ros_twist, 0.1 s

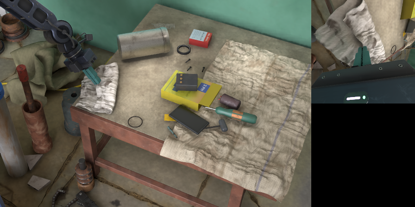R 807 54 26, 27 -51 -82, 37 -73 57, 2. Camera 172 -1022 1246, 44 51 -74, 76 -65 0

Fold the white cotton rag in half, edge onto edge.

twist: {linear: {x: 0.000, y: 0.000, z: 0.000}, angular: {x: 0.00, y: 0.00, z: 0.00}}
gripper: {position: 0.002}
